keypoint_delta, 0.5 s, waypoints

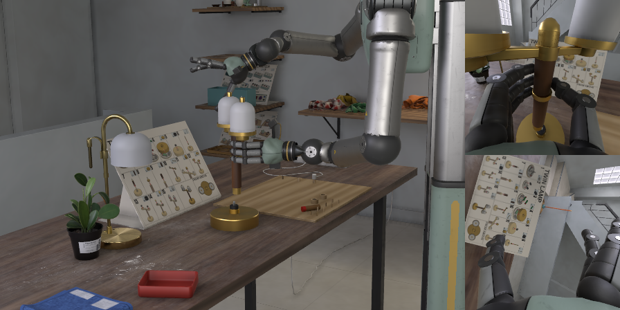R -89 252 2240, -86 51 -5, -51 -86 -5, 126, tips 0 -75 145, 23 103 129, 0 74 147, -23 102 129. L 6 415 2021, -95 2 32, 32 1 95, 22, tips 0 21 144, 23 -19 146, 0 -19 146, -23 -22 146. Base. Camera 653, 0 21 98, 100 2 0

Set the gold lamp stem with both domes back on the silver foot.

R500500500500499501501498501t500500500i500500500m500500500r500500500 L497516517495499487504500515t500470485i500517494m500517494r500517494 B500500500
